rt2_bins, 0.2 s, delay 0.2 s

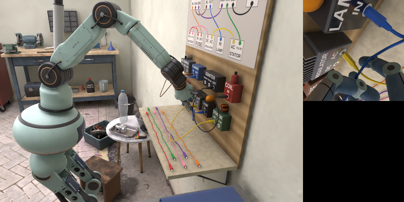R 621 -67 133, 48 37 -80, -84 -8 -54, 29, tips 0 29 102, 16 10 147, -17 10 146. Base. Camera 329 -1035 547, 9 92 -37, 100 -9 1

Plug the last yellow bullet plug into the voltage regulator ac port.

0 128 128 128 128 128 128 248 128 128 128 121 124 121 135 124 121 128 128 128
